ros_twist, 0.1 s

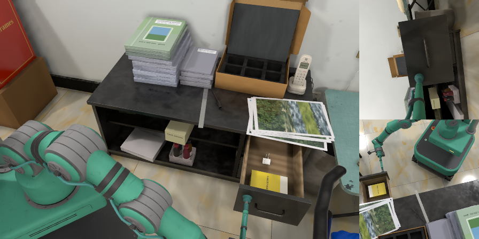R 625 -291 106, 71 71 0, 0 0 -100, 40. Camera 180 -613 994, 34 62 -71, 87 -49 -1

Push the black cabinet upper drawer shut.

twist: {linear: {x: 0.081, y: 0.081, z: 0.001}, angular: {x: 0.00, y: 0.00, z: 0.00}}
gripper: {position: 0.040}
